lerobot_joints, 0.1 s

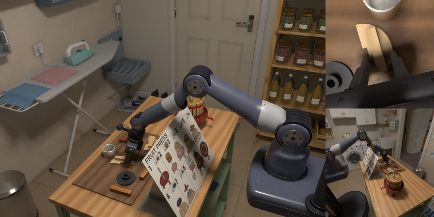R joints -3 74 54 8 33 -19, 724 49 34, 33 9 -94, 26 -96 0, 40. Torso joints 585. Base. Camera 127 928 942, 36 -77 -52, -91 -40 -3
{"j1.pos": -2.7, "j2.pos": 73.6, "j3.pos": 53.8, "j4.pos": 8.1, "j5.pos": 33.1, "j6.pos": -18.6, "grip.pos": 37, "t1.pos": 585.5, "forward.pos": 0.0, "left.pos": 0.0, "turn_left.pos": 0.0}

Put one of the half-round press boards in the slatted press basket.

{"j1.pos": -2.7, "j2.pos": 73.6, "j3.pos": 53.7, "j4.pos": 8.0, "j5.pos": 33.3, "j6.pos": -18.5, "grip.pos": 1, "t1.pos": 585.5, "forward.pos": 0.0, "left.pos": 0.1, "turn_left.pos": 0.0}
